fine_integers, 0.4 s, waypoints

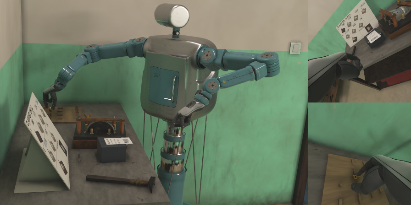R 492 -500 916, 0 0 -100, 26 -97 0, 16, tips 15 25 124, 15 69 126, 7 44 75. L 379 359 988, 0 0 -100, -95 30 0, 0, tips 33 -78 95, 29 -110 121, 5 -40 64. Base. Camera 1661 1331 1535, -72 -65 -26, -68 73 6
49164,-49976,91572,-31108,-4088,35,1632,1534,2516,12446,1472,6897,12591,660,4398,7466,37910,35909,98821,-18566,25334,-35,0,3274,-7812,9465,2910,-11019,12091,520,-3987,6427,0,0,0

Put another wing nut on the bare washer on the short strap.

49033,-54015,88710,-31406,-1913,24,1598,1512,2495,12446,1464,6877,12590,654,4393,7471,37930,35913,98794,-18571,25337,-29,0,3273,-7811,9457,2912,-10999,12098,517,-3989,6417,-1,-1,0
